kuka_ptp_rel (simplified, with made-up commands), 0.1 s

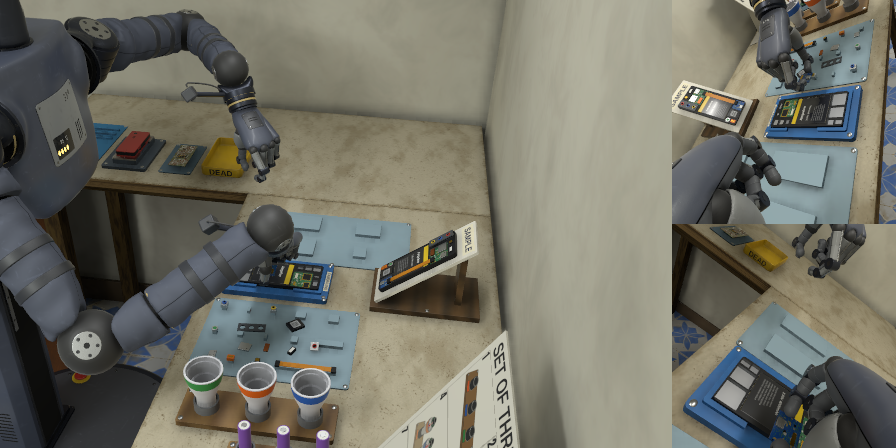R joints 40 20 -35 94 76 -90 -44, 482 -39 855, -8 9 -99, -3 99 10, 11, tips 17 28 107, 18 65 107, 6 45 62, -10 43 56, -22 42 51. L joints 60 72 -65 135 73 -58 15, 404 187 922, 0 0 -100, -67 74 0, 23, tips 16 -20 107, 17 -73 108, 6 -43 74, -10 -40 66, -22 -39 59. Torso joints 650. Base. Camera 714 -1049 1644, -9 83 -55, 99 13 3

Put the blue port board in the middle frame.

R: PTP_REL {A1 -2.27, A2 0.05, A3 -0.61, A4 2.81, A5 -0.56, A6 0.91, A7 1.64}
R: GRIP(0.0)
L: PTP_REL {A1 0.02, A2 -0.05, A3 -0.01, A4 0.00, A5 -0.03, A6 -0.04, A7 0.04}
L: GRIP(23.0)
